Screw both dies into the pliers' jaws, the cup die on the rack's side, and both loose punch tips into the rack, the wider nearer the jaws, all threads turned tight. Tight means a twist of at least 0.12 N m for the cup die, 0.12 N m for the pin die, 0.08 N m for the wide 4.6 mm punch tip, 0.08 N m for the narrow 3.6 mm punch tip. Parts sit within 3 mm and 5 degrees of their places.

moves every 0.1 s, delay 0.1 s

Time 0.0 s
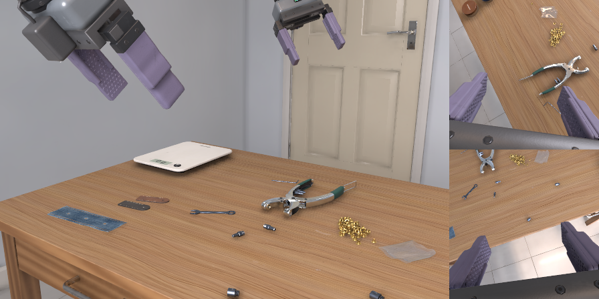C515 R480519375548577541568496427094e386421359 L550519502537581454407529476094e518418597

hold
B502502501
B508509503
B515518507
B522526510
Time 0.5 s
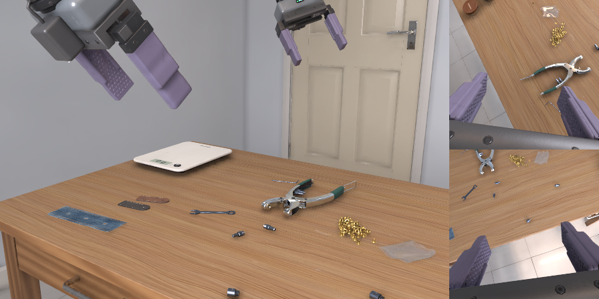C515 R484520376548578541569496427094e389421359 L553520504537581454407529475094e520418598

B529534513
B534540515
B537545516
B540548517
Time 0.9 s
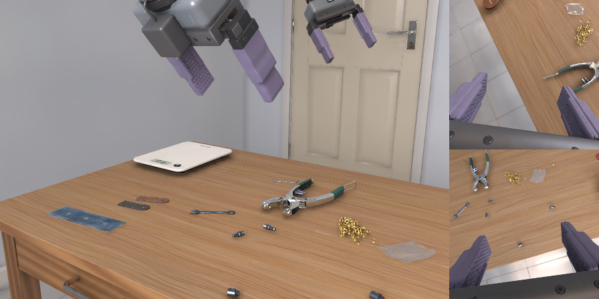C515 R509519384546577543572496430094e412421362 L573519514539581456409529472094e533418606

B541549518
B541549519
B539546518
B536543516
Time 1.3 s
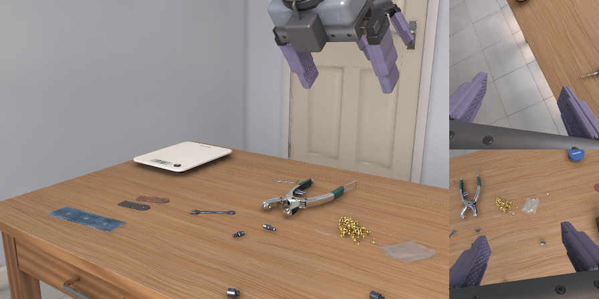C515 R543519396544577546575496434094e447421369 L599519530542581458410529466094e554418619

B531538514
B526532512
B520524509
B514515506
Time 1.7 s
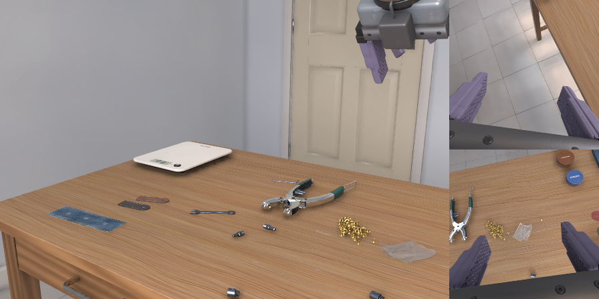C515 R567520406542577548578496438094e474421375 L618519542543581460412529463094e570418630

B506507503
hold
hold
hold
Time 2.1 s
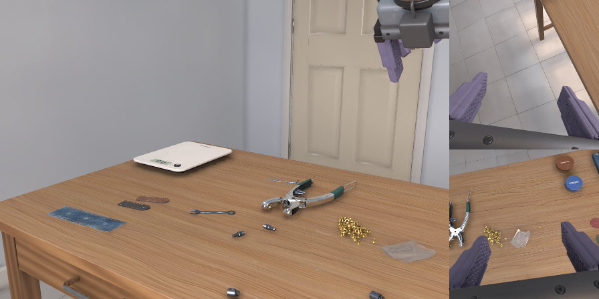C515 R571520408541578548579496438094e481421377 L621519544544581460412529462094e574418633

hold
hold
hold
R500501500 L500501500
R500507500e500507500 L500507500e500507500
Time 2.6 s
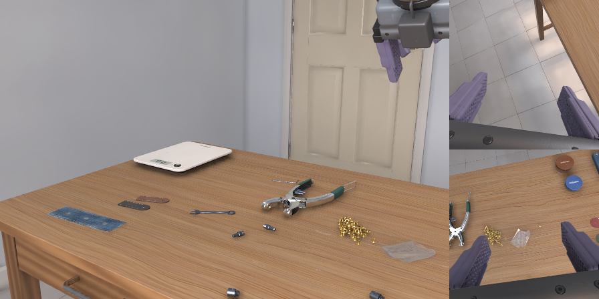C515 R571520408541577548578496438094e480421377 L621519544544581460412529462094e574418633

R500515500e500516500 L500515500e500515500
R499522500e500521500 L499522500e500521500
R500525500e501523501 L500525500e499524499
R500523500e501522501 L500523500e499523499
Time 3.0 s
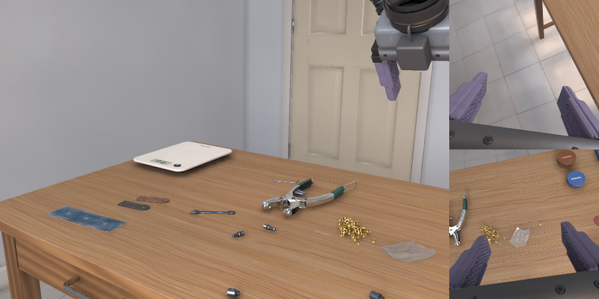C515 R571527408541578548579496438094e481427377 L621527544544581460412529462094e574424633

R500520500e501520500 L500520500e500520500
R500517500e499518499 L500517500e501518501
R500511500e498514498 L500511500e501513502
hold
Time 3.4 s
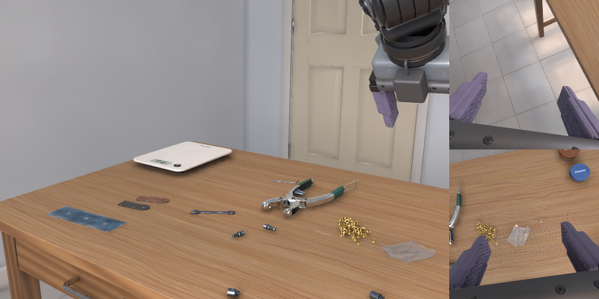C515 R571536408541577548579496438094e481436377 L621536544544581460412529462094e574434633

hold
hold
hold
hold
R498502499501503503500 L500501499
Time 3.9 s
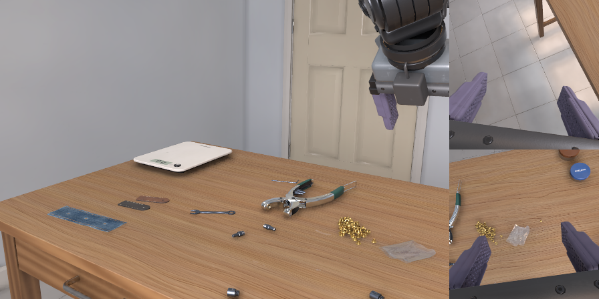C515 R571536408541577548578496438094e481437377 L621536544544581460412529462094e574435633

R496503499503507506500 L498501498500501500500
R491505498506513511500 L496502497501502501500
R487508497508519516500 L494503496501503502500
R483510497509524519500 L492504494501504502500
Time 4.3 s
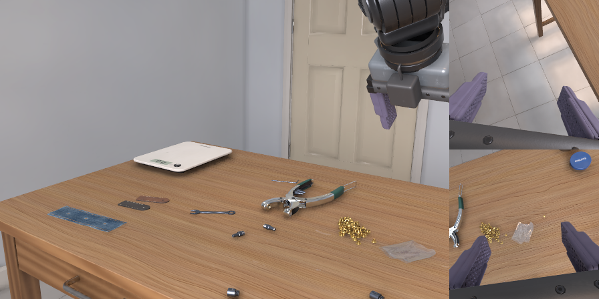C515 R569537408539579547571507430094e480438377 L620536544543581460411529464094e574435633

R482511497509527521500 L490504492502504502500
R481512496509528522500 L488505490502505502500
R482511495508528522500 L487507489502507503500
R481511496507528522500 L485508488502508503500
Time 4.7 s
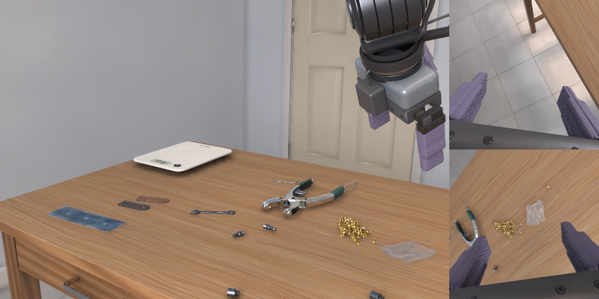C515 R561542406532583545532535412094e478440378 L615538540538583460408527470094e574438632

R482511496507529521500 L483508486502508504500
R481512496506529521500 L480509485502509504500
R482511496505529521500 L479510483502511504500
R482511496503530521500 L477511482502512505500
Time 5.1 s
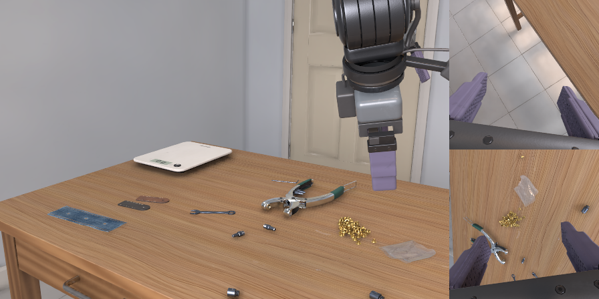C515 R553547404523588542479547414094e476442379 L608542534528586458404523483094e575443629

R482511496502530521500 L476511480502512505500
R481512496502531521500 L473513479501514506500
R481512496501531520500 L471513477500515506500
R480512496500531519500 L469514476500516506500
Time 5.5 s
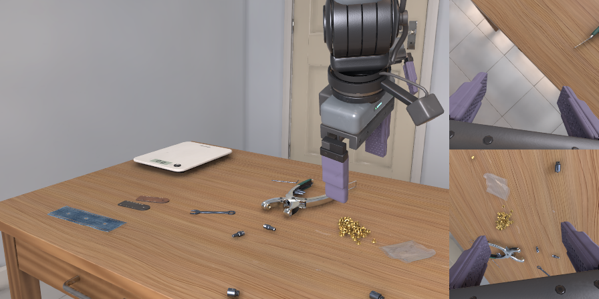C515 R544552403513592538430536439094e475444380 L597547526512589456401515503094e575450623

R481511495499531519500 L467515474499516506478
R481511495498531519500 L467516474498516506500
R482511496497532518500 L468515474498517506500
R481512496496532518500 L470514476497516506500
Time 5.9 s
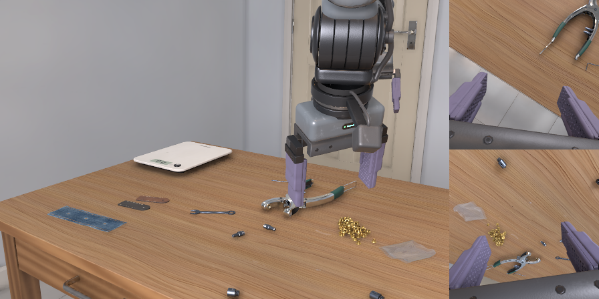C515 R536557401503594533403510480094e475447381 L582554515493589455404507527090e576460615

R481512495496532517500 L471514477497514506500
R481512496495532517500 L473514479497513505500
R480512496493532517460 L475512480496513504500
R481512496492532516460 L478511483496511504500
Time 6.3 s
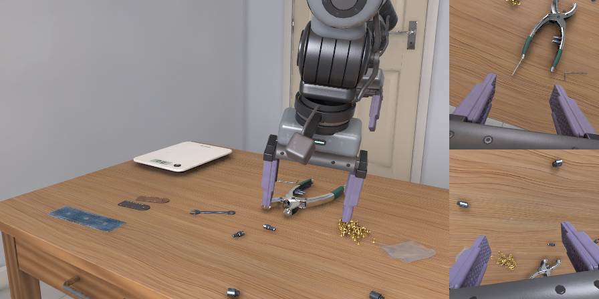C515 R527563399493596529406484529094e474451383 L569560505475585454412500548072e577468604

R481512496491532515460 L479511485496510504500
R481513495490532514500e502506505 L481510485496509504500e503507480
R481513495489532514465 L483510486496508503500e507504481
R482513495488532513500 L486509488496507502500e507503483
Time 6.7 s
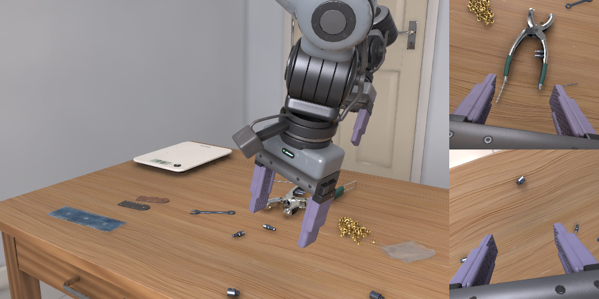C515 R519568398483596522437472572068e474454386 L559565498463581454421499562072e577472594

R481513496487531512500 L488508490497506502500e508501483
R481514495487531511500 L489508492498505502500e509499484
R482514495486531510500 L492508493498504502500e508499486
R483514496486528509500 L494507496498503501500e506499489
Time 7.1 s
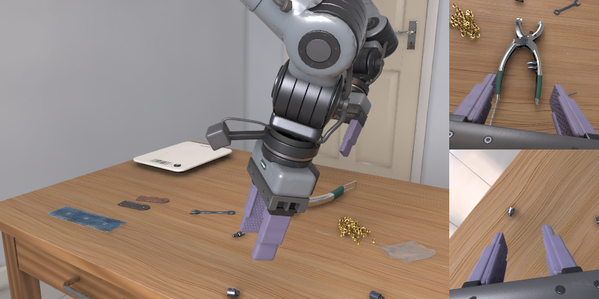C515 R510574396473595515483480597048e475459389 L553569493456577454428500569072e581473587

R487514497488523506500 L495505497e504499492
R491511498491516503500 L498504498499501501500e503500494
R495508498495508502500 L499503499e501501497
R499504499498503501500 L500502500500500500500e500500499
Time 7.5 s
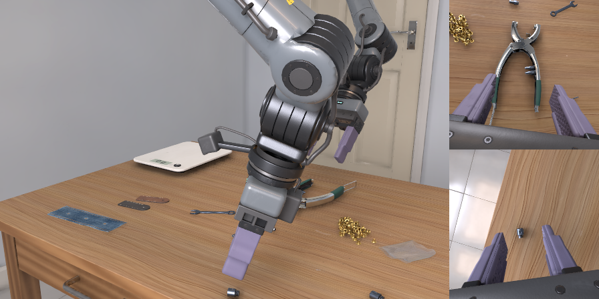C515 R504580394468594509520498598048e474462392 L551572492453575454430500571072e583473583

R500501500499501500500
hold
hold
R500500500501500501500 L500502499
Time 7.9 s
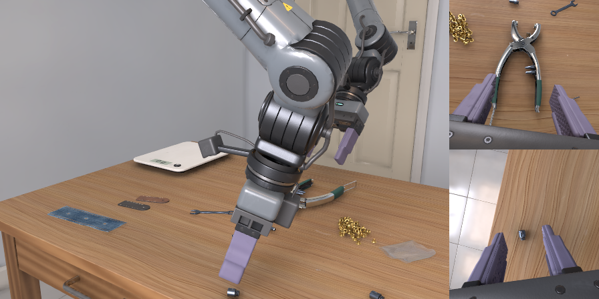C515 R504581394467594508523500597048e475463393 L551572492453575454430500571072e583473582

R499501500501501503500 L501505499
R498502500501502505500 L501511498500501500500e503501489
R496503500502502507500 L501516498e504501484
R496505499502503509500 L502518497e501502484
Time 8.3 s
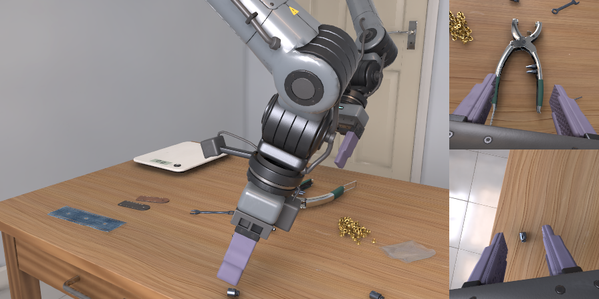C515 R503581394463593509524500597048e478464394 L551575491453575454430500572072e583473580

R495507500502504509478 L501518498e499503485
R495510501502502507500 L501513500e499503490
R495511499501501504500 L500508500e499502494
R497510500 L499505500e500501495
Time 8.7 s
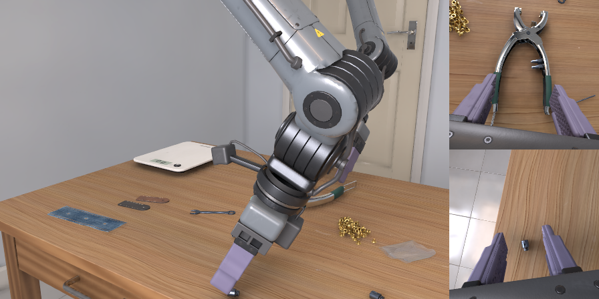C515 R501585394453587514528500596048e489468400 L552582490453575454431500572072e583474574

R499508499 L499505500e502500495
R500506499 L499505500e502499495
R500504500500500500474 L500504500e502499496
L500503501e502499497
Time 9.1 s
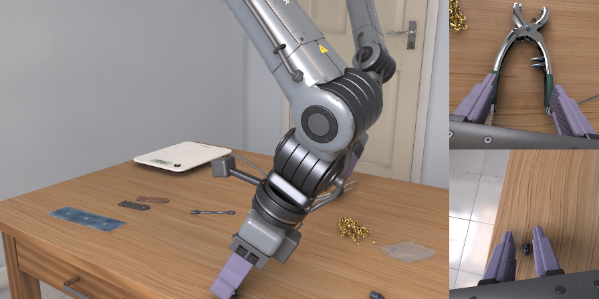C515 R500588394452586515529500596026e494470403 L552584490453575454431500572072e583474571

L500504501e502499497
R500500500 L499505502e502499496
L499506502e501500496
hold
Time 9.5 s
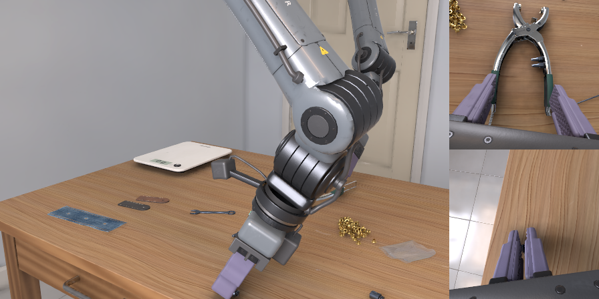C515 R500589394452586515529500596010e494470404 L552584490452575454431500572072e585473570

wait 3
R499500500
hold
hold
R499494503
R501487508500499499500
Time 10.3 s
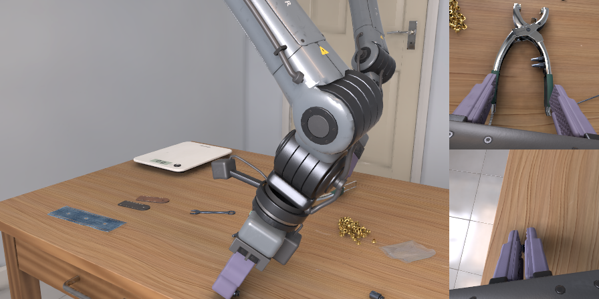C515 R500589394452586515529500596010e494470403 L552584490452575454431500572072e585473570

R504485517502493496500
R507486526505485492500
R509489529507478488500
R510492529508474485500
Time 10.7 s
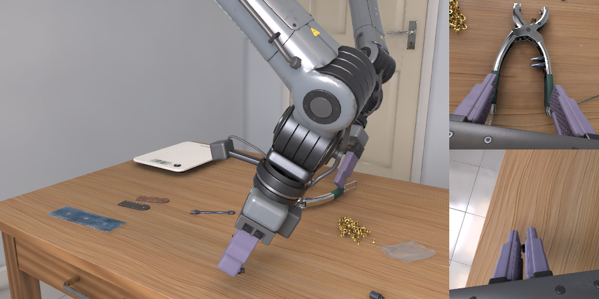C515 R502583401456589512517495598011e483468397 L552584490452575454431500572072e585473570

R510494529508471484500
R510496527506469485500
R509497526504469485500
R510497525503469485500
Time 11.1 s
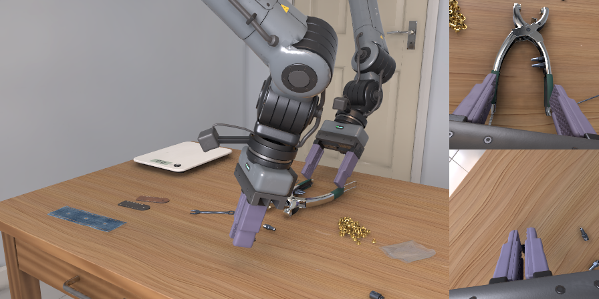C515 R507580413474596506472486595010e472463393 L552584490452575454431500572072e585473570

R509497525501468486500
R510498525499468486500
R510498524497467487500e496495496
R509498524496467488500e500496497
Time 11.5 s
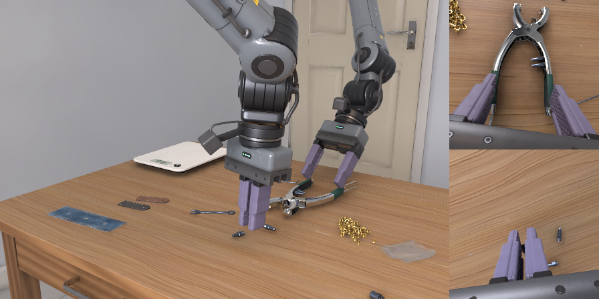C515 R512579424494600499428496570010e467461391 L552584490452575454431500572072e585473570

R510499523494467488500e501499499
R509499524492467488500e504502501
R510499525491468489500e509504503
R510500525489468489500e516507505
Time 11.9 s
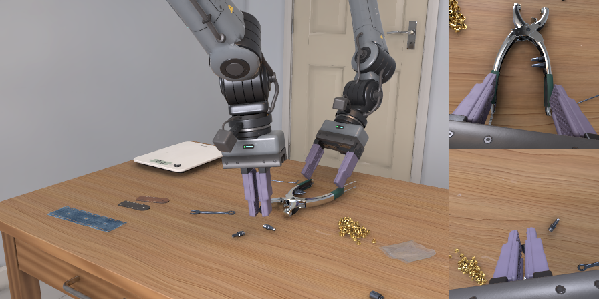C515 R516578435514599492405516525010e468460390 L552584490452575454431500572072e585473570

R511500525487468490500
R510500525486469491500
R510501525485470491500e530518520
R510502526483472491500e522523527
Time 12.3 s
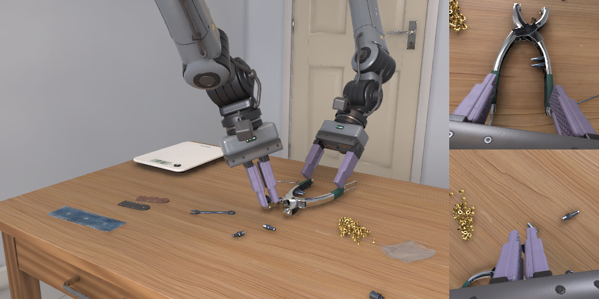C515 R521578446533593485408529474010e477465394 L552584490452575454431500572072e585473570

R510503526484475493500e513526532
R508505525486480494500e507524532
R506508519492489496500e499519526
R503509513497496499500e492513517
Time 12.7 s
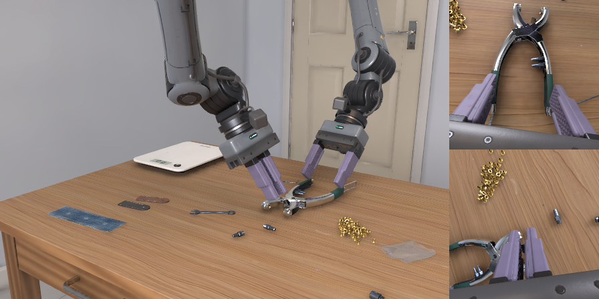C515 R525580457549585480428527436010e484475406 L552584490452575454431500572072e585473570

R501506505e493506508
hold
R500500499
hold
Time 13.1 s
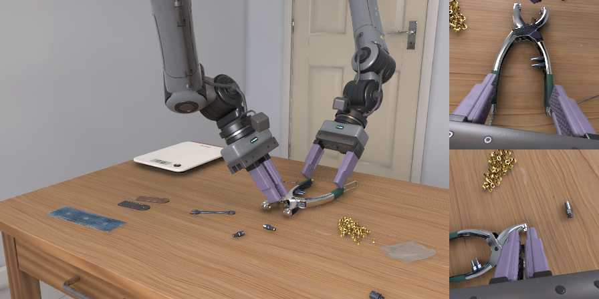C515 R526582461551584480431526433010e482478411 L552584490452575454431500572072e585473570

hold
R500502500
R500505500 Le501500496
R500509500 L499505502
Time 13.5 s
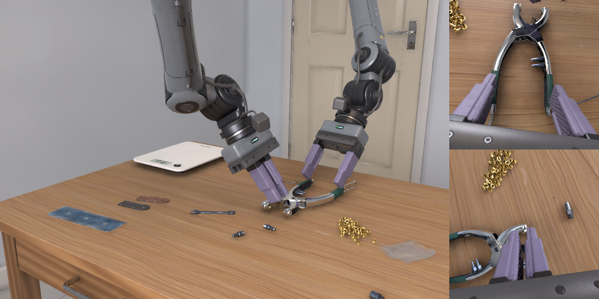C515 R527583460551584480430526433010e482478411 L552584490452575454431500572072e585473570

R500511500 Le502499496
R499509500
R499506501
R497504502
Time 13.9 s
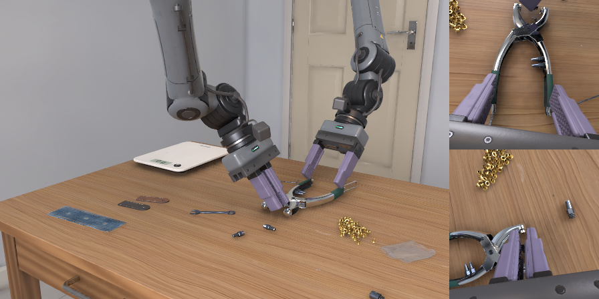C515 R527587460551584480431526433010e482480413 L552584490452575454431500572072e587472569

R496502503
R496500503
R497500503
R500500500 L499500499500500500500
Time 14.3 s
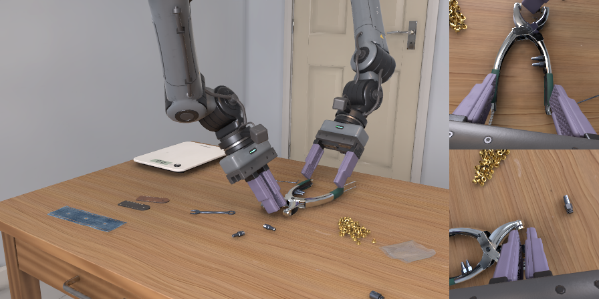C515 R526588461550584479430525433010e481480414 L552584491452575454431500572072e587472569

hold
R501500499
hold
hold
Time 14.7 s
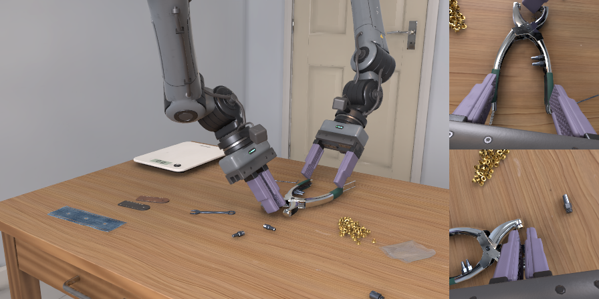C515 R526588461551584480430526433010e481480414 L552584490452575454431500572072e587472569

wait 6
R499500501 L500501500
R499500502499499500500 L501502501e502499497
R499500502497499502500 L501503502e503498496
R499500502495499505500 L501505502e502499495
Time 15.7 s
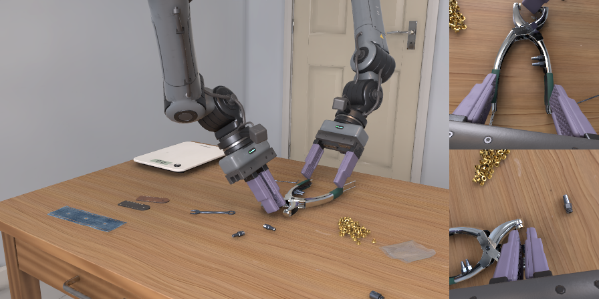C515 R525588461550584479431525432010e482480415 L552584490452575454431500572072e587471569

R499500501492499508500 L501506503e501500496
R500500501489499511500 L500507503e501500496
R500500501488499512500 L500507504e500500495
R500500501488500511500 L500508504e499501495
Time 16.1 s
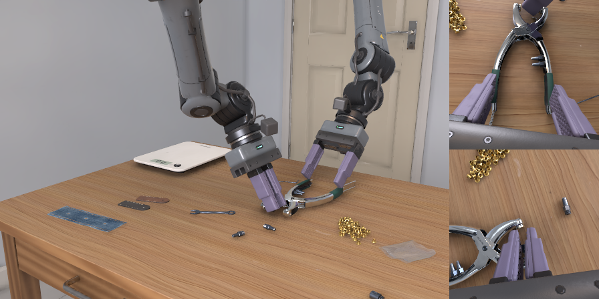C515 R526588461538586467429505430010e484482417 L552584490451574453431500572072e588470567

R499500501490500509500 L499509505e498502496
R499500501492500508500 L499510505
R499500501495500505500
R499500501497500503500
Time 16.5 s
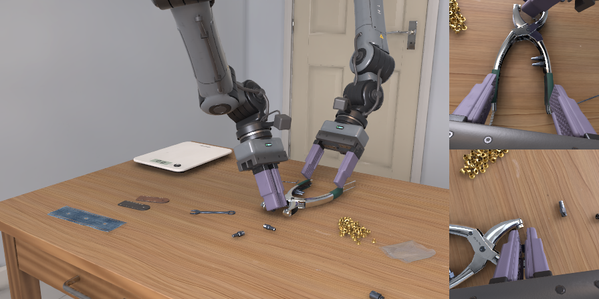C515 R526588461526585455430485431010e486484423 L552584490451574453431500572072e589470566

R501500500 L498511505
R502500498
R501500496
R501500495
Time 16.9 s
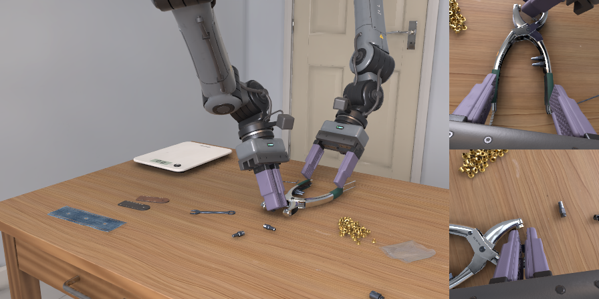C515 R526588461524585454430482431010e486484424 L552584490451573453431500572072e589470566

R500500494
R500500495
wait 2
R499500498
R498500501499500500510
